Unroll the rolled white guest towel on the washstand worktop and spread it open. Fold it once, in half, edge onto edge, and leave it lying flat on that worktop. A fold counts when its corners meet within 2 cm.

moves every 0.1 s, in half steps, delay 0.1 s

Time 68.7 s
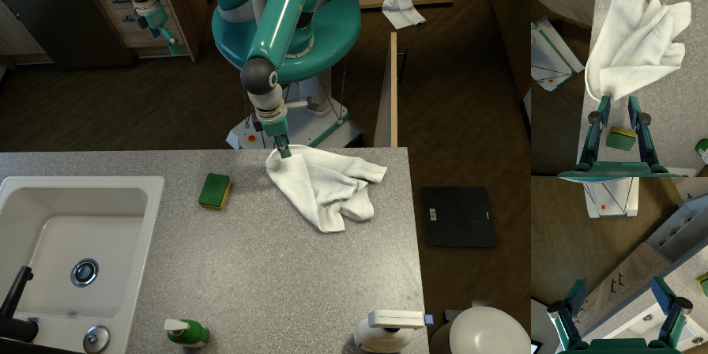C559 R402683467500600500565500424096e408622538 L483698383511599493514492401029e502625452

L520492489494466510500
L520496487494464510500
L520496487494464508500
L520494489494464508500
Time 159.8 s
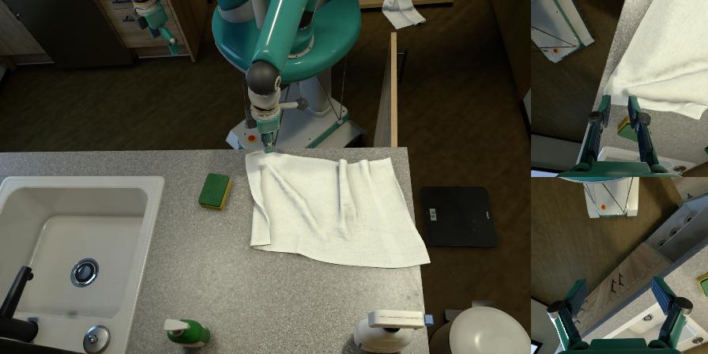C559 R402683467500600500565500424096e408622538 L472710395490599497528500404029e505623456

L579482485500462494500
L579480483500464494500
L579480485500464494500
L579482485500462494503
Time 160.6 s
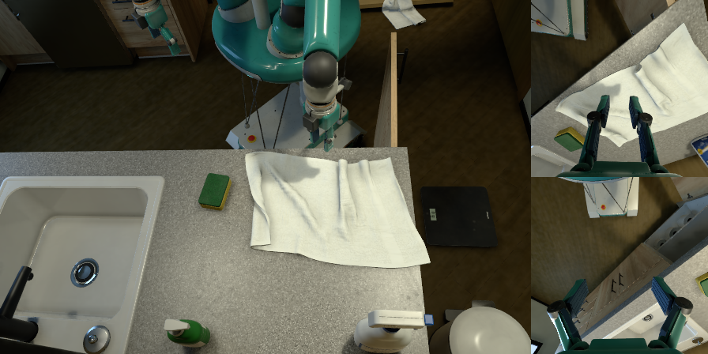C559 R402683467500600500565500424096e408622538 L508703387499600495576497435032e512623459

L605498479504464500500
L605498479504462498500
L601500481504464498500
L591500483502468500500
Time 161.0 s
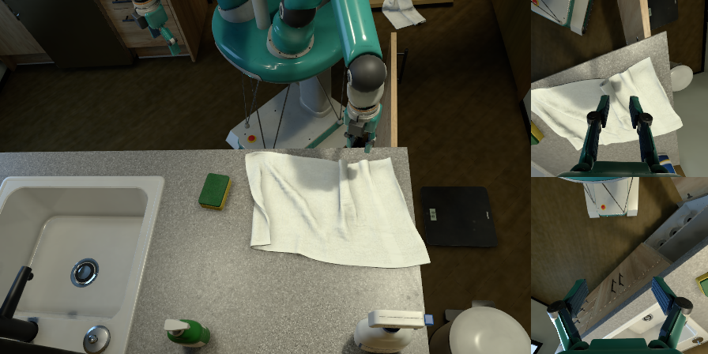C559 R402683467500600500565500424096e408622538 L531703383500600498591499459032e518628453

L568498488502474500500
L544498491502484500500
L522498497500492498500
hold
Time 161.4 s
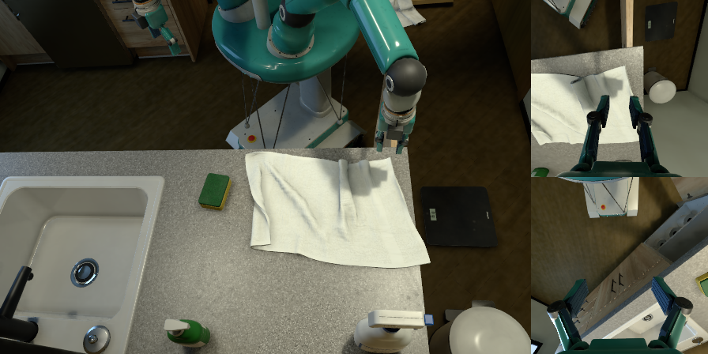C559 R402683467500600500565500424096e408622538 L546704380499600500597501477032e523635447

hold
hold
hold
hold
L500498500
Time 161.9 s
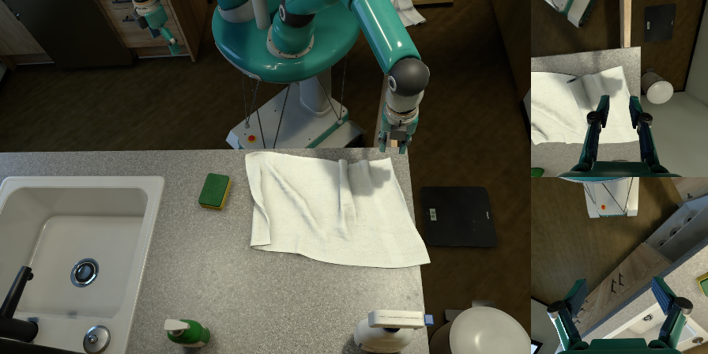C559 R402683467500600500565500424096e408622538 L547704380500600500598500479032e523635447

L498498498
hold
hold
hold
L486498494498500502500
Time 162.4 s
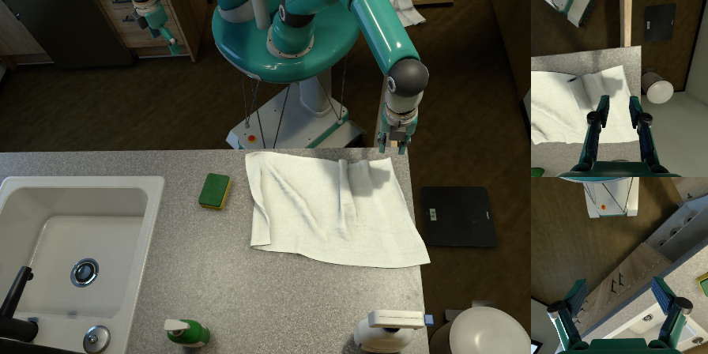C559 R402683467500600500565500424096e408622538 L547704380500600500598500479032e523635447

L468498485494500502500
L445498474490498502500
L423496464488496502500
L411496457486496502500
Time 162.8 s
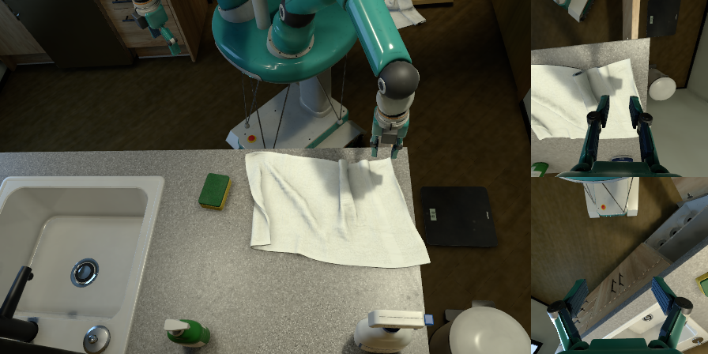C559 R402683467500600500565500424096e408622538 L540704376499600496598500479032e521634447

L405496455484496501500
L405494455484496501500
L405494455484496501500
L405498455484496503500
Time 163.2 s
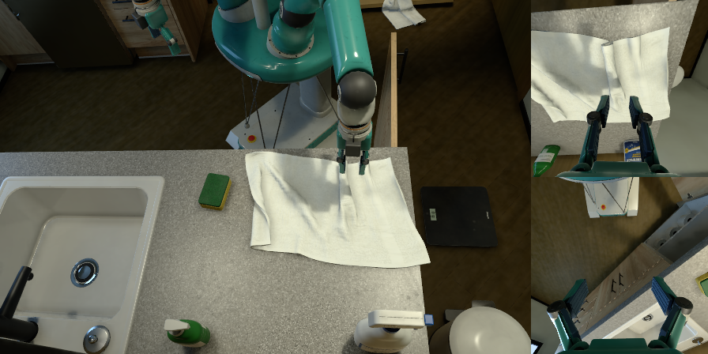C559 R402683467500600500565500424096e408622538 L519703366499599484598498482032e514633446

L405500455484498503500
L407506455484498503500
L409514453484496503500
L411524453484498503500
